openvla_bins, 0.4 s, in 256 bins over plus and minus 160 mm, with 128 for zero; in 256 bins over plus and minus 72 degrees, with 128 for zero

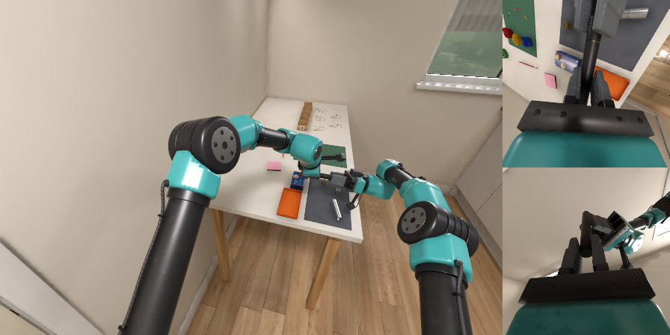R 324 41 860, -98 -19 5, -12 36 -93, 19. L 248 22 853, 37 44 82, -19 90 -39, 19. Camera 717, 0 -81 -59

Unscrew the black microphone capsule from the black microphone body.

129 128 128 208 143 124 0 128 128 128 128 128 128 1
